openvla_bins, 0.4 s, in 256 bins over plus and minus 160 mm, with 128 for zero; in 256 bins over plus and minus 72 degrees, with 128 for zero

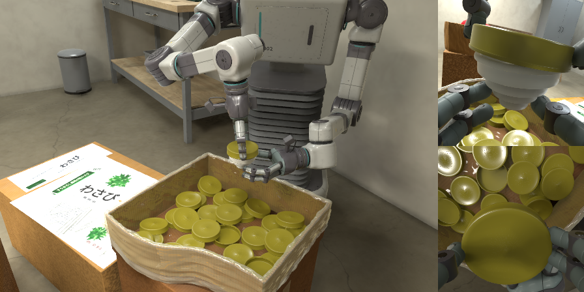R 61 -2 923, 12 88 45, 4 -46 89, 73, tips 0 -49 144, 12 41 146, -12 41 146. L 70 54 952, -96 12 -25, -27 -57 77, 35, tips 0 27 145, 12 -26 145, -12 -24 146. Camera 1122, 1 -89 -46

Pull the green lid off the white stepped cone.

128 125 126 128 128 128 118 128 128 128 128 128 128 128 128 128 128 128 128 128 128 128 65 128 127 128 128 128 128 128 128 128
